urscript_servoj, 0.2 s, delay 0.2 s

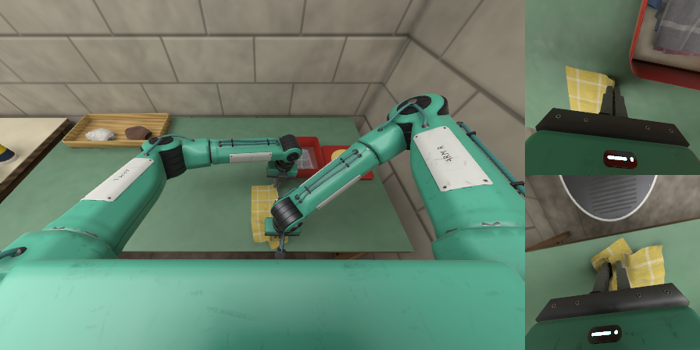R joints 86 17 -129 128 57 -62 121, 322 -60 18, 4 3 -100, 0 100 3, 14. L joints 69 5 -93 82 72 -91 -101, 525 -60 37, -6 14 -99, 0 -99 -14, 2. Torso joints 685. Base. Head 0 54. Camera 129 -1 666, 58 0 -81, 0 -100 0
servoj([1.5096, 0.3035, -2.2495, 2.2404, 0.9865, -1.0785, 2.1174]) # right
rq_move(223) # right
servoj([1.2077, 0.0938, -1.6285, 1.4341, 1.2513, -1.5818, -1.7675]) # left
rq_move(250) # left
set_torso([0.685])
set_base([0.000, 0.000, 0.0000])
set_head([0.0022, 0.9485])

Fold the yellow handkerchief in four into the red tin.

servoj([1.5008, 0.3015, -2.2508, 2.2497, 0.9724, -1.0874, 2.1324]) # right
rq_move(255) # left
set_base([0.000, 0.000, 0.0001])
